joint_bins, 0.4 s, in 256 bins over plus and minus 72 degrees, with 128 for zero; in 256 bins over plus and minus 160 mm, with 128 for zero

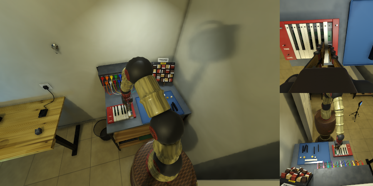R joints 7 20 36 94 -1 30 13, 556 -61 88, -1 -1 -100, -32 -95 1, 12. Torso joints 276. Base. Camera 43 149 963, 54 -36 -76, -55 -84 0

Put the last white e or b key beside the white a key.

127 129 129 127 128 127 129 16 128 128 128 128
